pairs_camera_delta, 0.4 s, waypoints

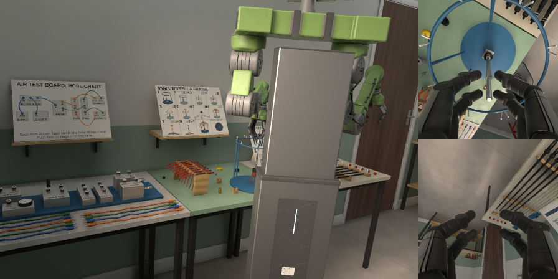R 846 -109 1679, 25 81 54, -85 -9 53, 39, tips 18 -28 147, 18 27 146, -18 27 146, -18 -27 146. L 266 -20 1775, -6 97 22, 82 18 -55, 20, tips 19 17 147, 18 -19 147, -18 -17 146, -18 17 146. Base. Camera 639, 7 -97 -22

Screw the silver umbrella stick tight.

R: position x=+0 y=+0 z=+0 thumb thumb_x=+0 thumb_y=+0 thumb_z=+0 index index_x=+0 index_y=+1 index_z=+1 middle middle_x=+0 middle_y=+1 middle_z=+1 ring ring_x=+0 ring_y=-1 ring_z=+1 | L: position x=+14 y=+1 z=-2 rotation rx=+3.5 ry=-48.3 rz=-10.8 grip=-1 thumb thumb_x=+0 thumb_y=+0 thumb_z=+0 index index_x=+0 index_y=+0 index_z=+0 middle middle_x=+0 middle_y=+0 middle_z=+0 ring ring_x=+0 ring_y=+0 ring_z=+0 | base forward=+0 left=+0 turn_left=+0.0
